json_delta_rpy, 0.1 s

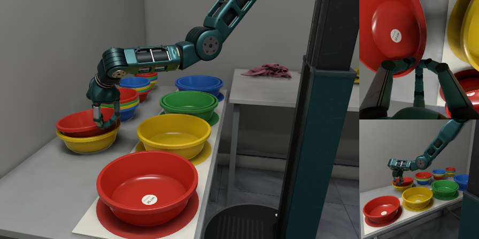R 558 233 109, 14 -9 -99, -83 53 -17, 4, tips 0 -18 152, 5 3 151, -6 3 151. Base. Camera 119 992 495, 22 -89 -40, -97 -24 -1

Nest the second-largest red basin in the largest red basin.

{"arm": {"position": {"x": -0.3, "y": -0.2, "z": 13.7}, "rotation": {"roll": -1.8, "pitch": -2.9, "yaw": 0.1}, "grip": 0.22, "middle": {"middle_x": 0.6, "middle_y": 0.6, "middle_z": -1.1}}}
